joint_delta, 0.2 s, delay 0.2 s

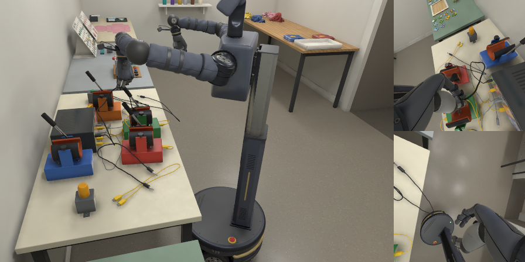R joints 87 70 -77 95 -81 113 -64, 441 -372 1132, -24 63 -74, -14 -78 -62, 28, tips 15 25 124, 24 68 126, 6 68 125, -10 40 66, -22 39 60. L joints 108 29 -106 88 -80 97 10, 567 169 1133, 37 -21 -90, 59 -70 41, 0, tips 15 -39 126, 24 -52 126, 7 -52 126, -10 -43 56, -22 -42 51. Torso joints 796. Base. Camera -131 1376 1711, 20 -83 -52, -96 -26 4

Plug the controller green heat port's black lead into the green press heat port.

Rt500499500i500499500m500500500r500500500l500500500 L498535520601552509564501t503477491i497512496m499511495r500500500l501501501 B500500500
